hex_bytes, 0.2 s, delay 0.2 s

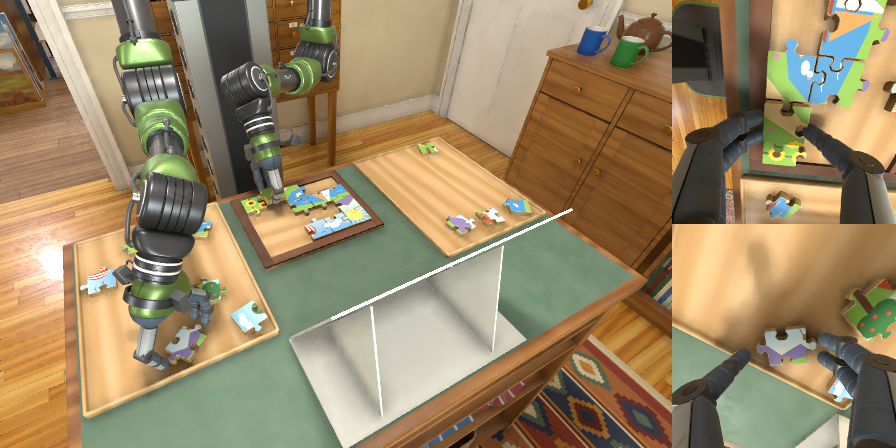R -238 550 326, 1 100 1, 39 -1 92, 74, tips 0 -46 145, 12 45 146, -12 45 147. L -142 543 699, 0 100 1, 50 1 -87, 41, tips 0 29 145, 12 -29 147, -12 -29 146. Base. Camera 585, 1 68 74, 100 -2 0

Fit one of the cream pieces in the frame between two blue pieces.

7FB80882B80080080071D80082A8008007C97F78007D98007F680082C800800800CAC800800800800800800800800800800800800
